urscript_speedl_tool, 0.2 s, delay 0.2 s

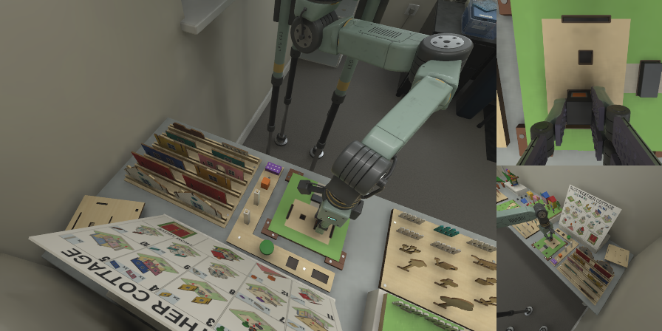R 182 584 218, 0 100 -1, 44 1 90, 23. Base. Camera 621, 0 83 55, 100 1 0

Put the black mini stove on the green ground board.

speedl(in_tool([0.000, 0.000, 0.000, 0.00, 0.00, 0.00]), a=5)
rq_move(149)
set_base([0.000, 0.000, 0.00])
